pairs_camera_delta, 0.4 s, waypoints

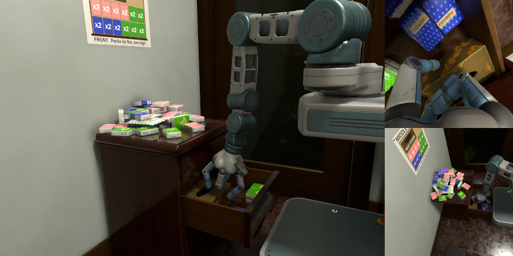R 98 222 959, -23 91 35, -87 -35 34, 63, tips 0 -41 157, -23 0 97, 0 41 157, 15 0 129. Base. Camera 793, -4 -97 -23

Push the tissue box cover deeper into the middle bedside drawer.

position x=+29 y=-8 z=-6 rotation rx=-0.5 ry=-13.2 rz=-10.5 grip=-1 thumb thumb_x=+0 thumb_y=+0 thumb_z=+0 index index_x=-1 index_y=+0 index_z=+1 middle middle_x=+0 middle_y=+0 middle_z=+0 ring ring_x=+3 ring_y=+0 ring_z=-3 | base forward=+0 left=+0 turn_left=+0.0
